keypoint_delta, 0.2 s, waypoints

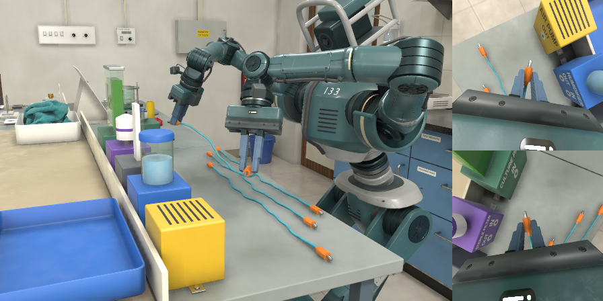R -156 237 1337, -37 90 22, 51 0 86, 14. L 49 240 830, -12 90 -41, -96 0 28, 14. Base. Camera 393, 0 24 97, 100 -1 0

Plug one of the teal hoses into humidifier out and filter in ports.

R503495495504500496483500474 L497496511500500505470500507 B500500500
